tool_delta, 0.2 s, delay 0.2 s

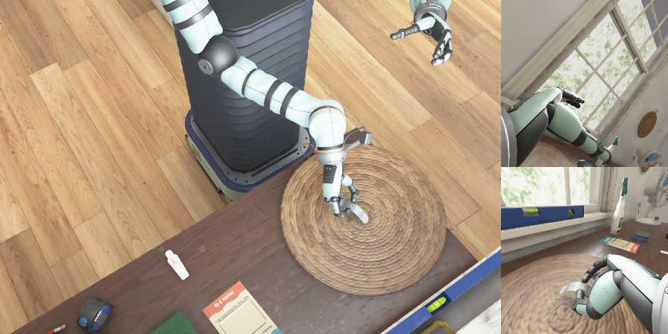R 194 1036 459, 58 74 -34, -54 4 -84, 7, tips 14 24 91, 16 51 92, 5 37 53. L 299 770 682, -76 -10 -64, -64 21 74, 81, tips 13 10 103, 18 -89 104, 3 -89 105. Camera 1092, -2 88 48, 100 3 0

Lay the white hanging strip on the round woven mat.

R489478546512500487493t501509496i501491495m500500501 L500500500500500500500
